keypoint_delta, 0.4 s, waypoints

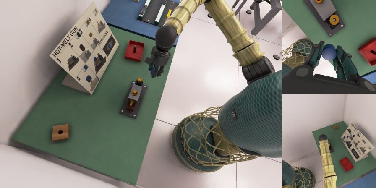R 154 668 490, 0 100 0, -33 1 94, 37. Camera 825, 10 88 46, 99 -12 0

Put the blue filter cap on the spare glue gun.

R423493415497499509499499489
